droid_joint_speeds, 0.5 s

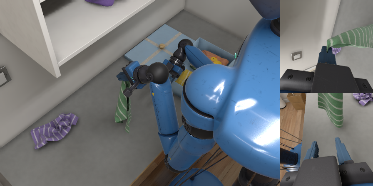R joints 16 5 87 54 -105 -97, 454 -142 192, 0 82 -58, 100 0 0, 45. L joints -27 3 142 -21 -98 -74, 491 90 436, 77 0 -64, -64 0 -77, 2. Torso joints 836. Base. Camera -56 647 1333, 39 -48 -79, -76 -64 1

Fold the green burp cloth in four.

[0.00, 0.00, 0.00, 0.00, 0.00, 0.00, 0.52, 0.00, 0.00, 0.00, 0.00, 0.00, 0.00, 1.00, 0.000, 0.000, 0.000, 0.000]
